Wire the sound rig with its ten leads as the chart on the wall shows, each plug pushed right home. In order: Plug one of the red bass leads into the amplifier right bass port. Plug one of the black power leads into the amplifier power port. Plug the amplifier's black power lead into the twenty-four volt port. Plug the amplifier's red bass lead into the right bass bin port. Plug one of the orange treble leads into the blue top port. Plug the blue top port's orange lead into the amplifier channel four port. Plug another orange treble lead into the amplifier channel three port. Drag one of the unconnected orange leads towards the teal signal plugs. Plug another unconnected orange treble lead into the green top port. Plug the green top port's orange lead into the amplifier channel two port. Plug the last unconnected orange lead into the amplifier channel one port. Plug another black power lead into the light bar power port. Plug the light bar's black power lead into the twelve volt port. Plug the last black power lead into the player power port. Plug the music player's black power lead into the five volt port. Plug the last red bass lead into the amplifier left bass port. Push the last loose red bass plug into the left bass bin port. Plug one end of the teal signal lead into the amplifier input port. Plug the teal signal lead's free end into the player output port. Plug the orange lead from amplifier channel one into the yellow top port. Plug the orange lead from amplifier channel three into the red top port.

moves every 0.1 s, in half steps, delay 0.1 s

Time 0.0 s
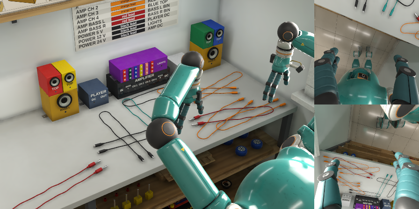C534 R615734627500600500437500422126t500425646i512574647m488574647e678711606 L532747594500600500562500578126t500575645i512426647m488426647e507712528

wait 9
Rt500501500i500499500m500499500 L500500498
Rt500509500i500491500m500491500 L496500493
Rt500512500i500488500m500488500 L492498483
Rt500511500i500489500m500489500 L487498468
Rt500508499i500490499m500490499 L482496453
Rt500507500i500489500m500489500 L475494440
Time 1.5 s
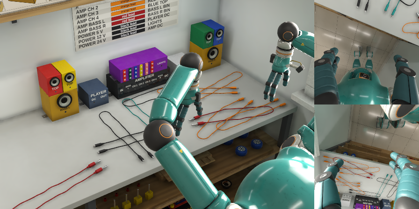C534 R615734627500600500437500422108t500436646i512562647m488562647e678711606 L530747590500600500562500578126t500575645i512426647m488426647e504712524

Rt500506500i500489500m500489500 L470494429
Rt500506500i500488500m500488500 L466494417
Rt500507499i500489496m500489496 L464494412e466502417
Rt500508500i500489492m500489492 L464492410e471502414
Rt500508500i500487485m500487485 L462492412
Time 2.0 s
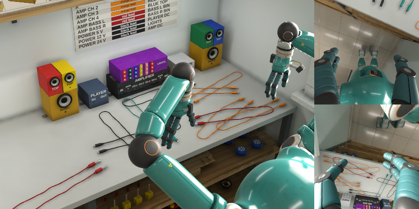C534 R615734627499600500437499422078t500448645i512543645m488543645e678711606 L521745568500600501562500578126t500575645i512426647m488426647e492713501

Rt500509497i500488487m500488487 L466494417
Rt500509494i500489492m500489492 L467496423
Rt500509490i500490497m500490497 L474494436
Rt500512486i500489499m500489499 L478494447
Rt500511490i500494500m500494500 L486496464
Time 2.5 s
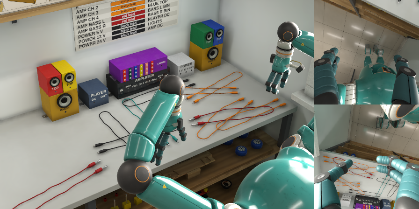C534 R615734627499600500437499422046t500462638i512526631m488526631e678711606 L513743547500600501563499578126t500575645i512426647m488426647e488717483

Rt500508494i500495500m500495500 L491498477
Rt500506498i500497500m500497500 L496500491
Rt500505500
Rt500506500
Ri500499499m500499499
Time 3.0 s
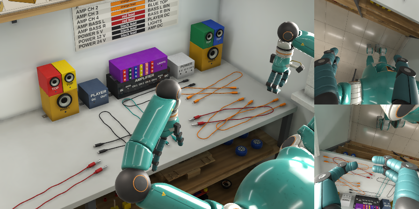C534 R615734627500600500437500422028t500473629i512519631m488519631e678711606 L511743543500600500563500578126t500575645i512426647m488426647e487718480

Rt500504500i500499500m500499500 B501500500
Rt500503499i500497499m500497499 B506497501
Rt500508496i500493497m500493497 B517492502
Rt500502499i500499500m500499500 B529486504
Rt500501501i500502501m500502501 B540482505
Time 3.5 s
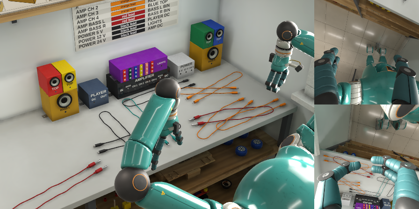C534 R613733631499600500437500422015t500482628i512514629m488514629e674711613 L509742546500600501562500578126t500575645i512426647m488426647e484718486

Rt500498502i500504502m500504502 B548478506
B554475506
B556474507
L498500502 B556475507
B553476507
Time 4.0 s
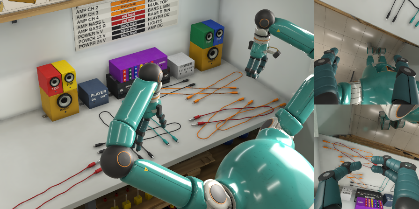C534 R596734659500600500439500421019t500481629i512518631m488518631e658711643 L494743572500600500560500580126t500575645i512426647m488426647e471718512

B547478506
B539482505
B529487503
B517492502
hold
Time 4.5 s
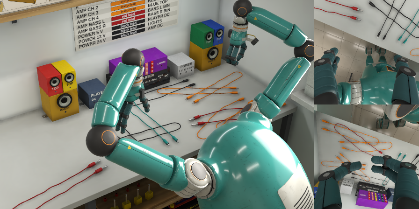C534 R583734681500600499441499419020t500481629i512518631m488518631e646711663 L482743592500600500559500581126t500575645i512426647m488426647e462718528

hold
hold
hold
hold
hold
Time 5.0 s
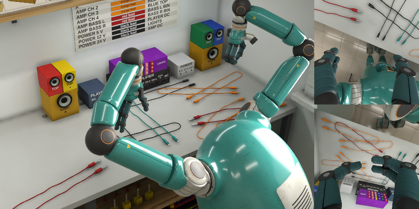C534 R583734680500600500441500419020t500481629i512518631m488518631e647711663 L482743591500600500559500581126t500575645i512426647m488426647e462718528

hold
hold
R498500500
R494502499498496500500
R487506495495492503500e497500503
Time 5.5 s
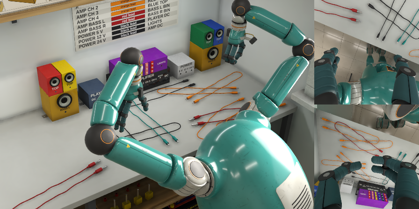C534 R582734681500600500441499419020t500481629i512518631m488518631e646711663 L482743592500600500559500581126t500575645i512426647m488426647e462718528

R480510492493488506500e497500503
R473514489490484508500e495498507
R462518486486480511500e492498510
R455520481485476514500e490500512
R450520476481472518500e489500515
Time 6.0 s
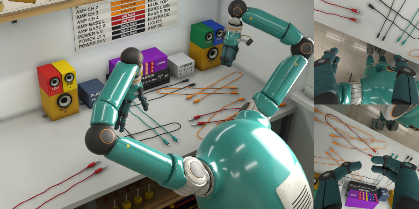C534 R576737678494599491452489413020t500481629i512518631m488518631e645711665 L482743592500600500559500581126t500575645i512426647m488426647e462718528

R443520472478472521500e487500517
R438522469476470524500e485500518
R433520465474470530500e484502520
R428516462471472535500e484504522
R424512461469474537500e483504524
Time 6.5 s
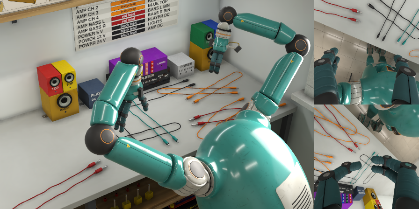C534 R560743669480593468482464408020t500481629i512518631m488518631e641711669 L482743592500600500559500581126t500575645i512426647m488426647e462718528

R422510464470478541500e481506527
R419506468469484546500e481508527
R415502476469490548500e481510527
R413500484471498547500e480512529
R412500499474508549500e482514531
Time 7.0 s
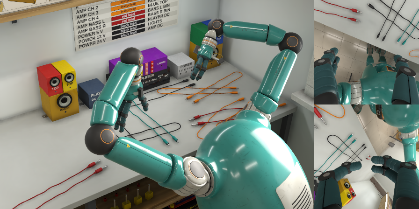C534 R537744659457567439517440422020t500481629i512518631m488518631e635712676 L482743592500600500559500581126t500575645i512426647m488426647e462718528

R413504515475518546500e484516530
R417512532478526542500e484518530
R421524550485536536500e484520530
R428540563492542528500e486520528
R441554566500544520500e485520526
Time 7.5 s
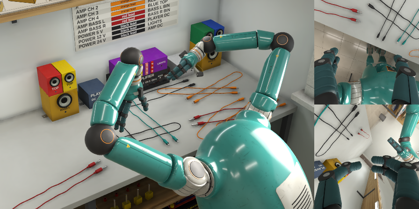C534 R514746665426531441529435430020t500481629i512518631m488518631e629716684 L482743592500600500559500581126t500575645i512426647m488426647e462718528

R457562558509538512500e488514519
R472560541518530506500e488506511
R483554524525522501500e489500505
R492548510528514498500e489494498
R497546503530508496500e489492496
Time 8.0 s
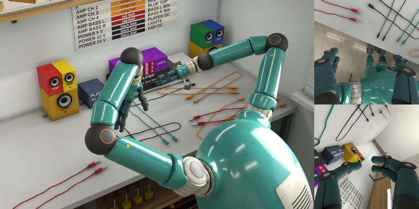C534 R502763679409528471511448415020t500481629i512518631m488518631e625718688 L482743592500600500559500581126t500575645i512426647m488426647e462718528

R500544500533506493500e489492496
R501542506537506490500e491490496
R504538518538508486500e495494497
R508530535541512481500e502498498
R513516550540514477500e508502498
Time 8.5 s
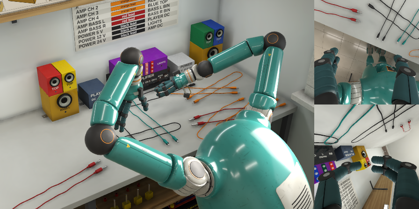C534 R503774682411544489501478403020t500481629i512518631m488518631e623717688 L482743592500600500559500581126t500575645i512426647m488426647e462718528

R520506555535514474500e513506501
R527500547530510471500e515510505
R534496542526508470500e513512505
R539498528519504467500e513510503
R545500517515498466500e511510502
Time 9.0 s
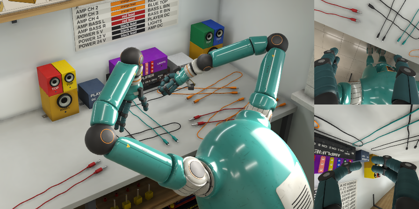C534 R510776695425565513490508401020t500481629i512518631m488518631e627720689 L482743592500600500559500581126t500575645i512426647m488426647e462718528

R549500508513494464500e509508502
R551498499509490465500e509508504
R551496491505486466500e507508505
R552496485503482467500e507508503
R551494481499480469500
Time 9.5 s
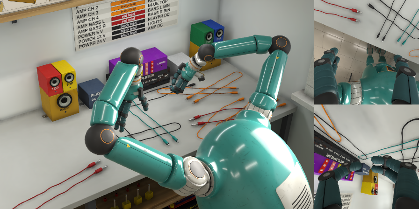C534 R523776696445583514502518402020t500481629i512518631m488518631e629722690 L482743592500600500559500581126t500575645i512426647m488426647e462718528

R550492477498478472500
R550490477498478474500
R548490475497478476500
R544488476495478479500
R540488479494478481500
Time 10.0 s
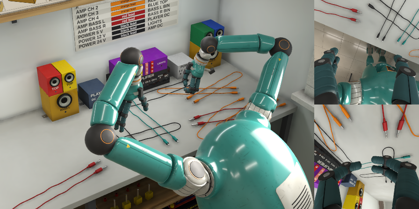C534 R537774689466594504526513404020t500481629i512518631m488518631e631725691 L482743592500600500559500581126t500575645i512426647m488426647e462718528

R538488479494478483500
R533490483495480485500
R530490485495484489500
R524492487498488490500
R518494490498490492500
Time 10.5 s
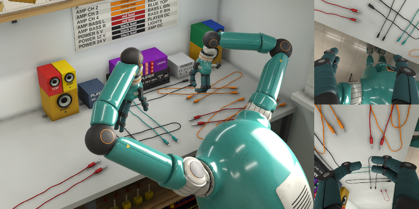C534 R547771684480598494545503411020t500481629i512518631m488518631e632727692 L482743592500600500559500581126t500575645i512426647m488426647e462718528

R513494493497492495500
R507496496497494497500
hold
hold
R502536500
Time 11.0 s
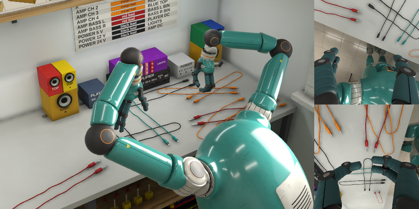C534 R550769682485598491551500414020t500481629i512518631m488518631e632727692 L482743592500600500559500581126t500575645i512426647m488426647e462718528

R502574502
R500588502
R500580502e486600550
R500548500502500500500e490564529
R502518500e500522508
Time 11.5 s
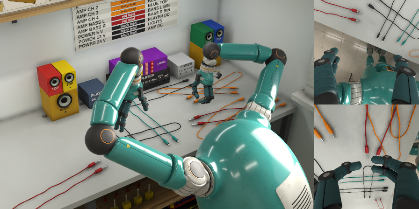C534 R551788682485598490551499414020t500481629i512518631m488518631e630748703 L482743592500600500559500581126t500575645i512426647m488426647e462718528

R500500498
hold
hold
R500522500
R500542500500496500500
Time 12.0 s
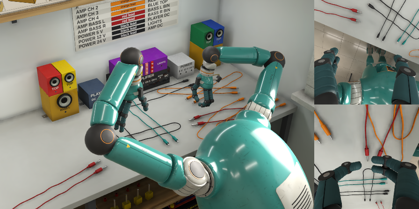C534 R551789682485599492551500414020t500481629i512518631m488518631e630749703 L482743592500600500559500581126t500575645i512426647m488426647e462718528

R500550500
R500550500498496500500
R500546500
R500538500
R500526500
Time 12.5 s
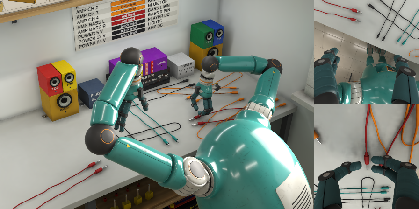C534 R551802682485598490553499416020t500481629i512518631m488518631e630760706 L482743592500600500559500581126t500575645i512426647m488426647e462718528

R500516500
hold
hold
hold
R500502500
R500504500
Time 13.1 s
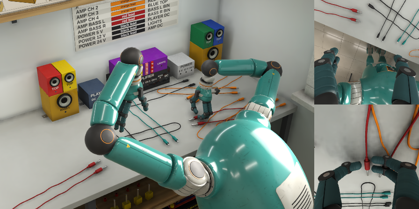C534 R551805682485598490553500416020t500481629i512518631m488518631e630761706 L482743592500600500559500581126t500575645i512426647m488426647e462718528

R500506500
R500506500
R500506500
R500508500
R500508500
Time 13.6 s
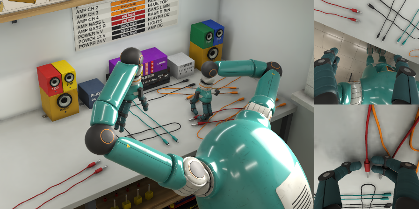C534 R551807682485598490553500415020t500481629i512518631m488518631e630762706 L482743592500600500559500581126t500575645i512426647m488426647e462718528

R500506500
R498506500
R498508500
R500498500
Ri500501502
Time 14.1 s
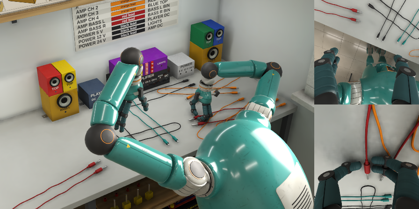C534 R551807682486598490553499415020t500481629i512518630m488518631e630762706 L482743592500600500559500581126t500575645i512426647m488426647e462718528

hold
hold
hold
hold
hold
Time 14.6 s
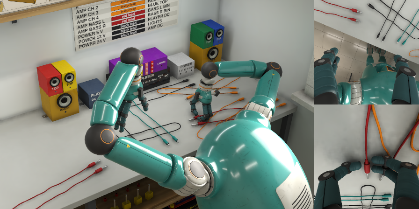C534 R551807682485598490553500416020t500481629i512518630m488518631e630762706 L482743592500600500559500581126t500575645i512426647m488426647e462718528

hold
hold
Rt500505500i500495500m500495500
R498502498
Rt500505500i500495500m500495500
R498500500t500503500i500495500m500495500
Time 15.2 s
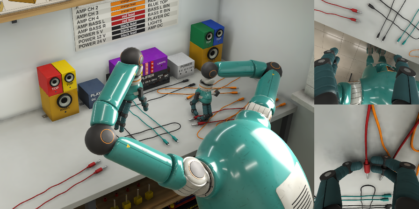C534 R551807682485598490553499416014t500484629i512515630m488515631e630762706 L482743592500600500559500581126t500575645i512426647m488426647e462718528

Rt500503500i500495500m500495500
Rt500498500i500495500m500500499
R500502500i500498500m500501499
Rt500505497i500497498m500495497
Rt500511494i500495496m500491496
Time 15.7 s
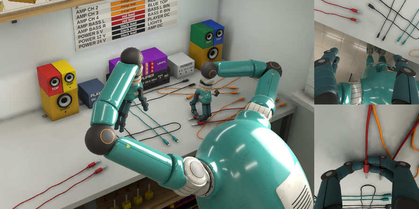C534 R550807682485598490553500416009t500484630i512509630m488512630e630761706 L482743592500600500559500581126t500575645i512426647m488426647e462718528

Rt500515491i500492494m500488494
Rt500513492i500490494m500488494
hold
hold
Rt500513492i500491495
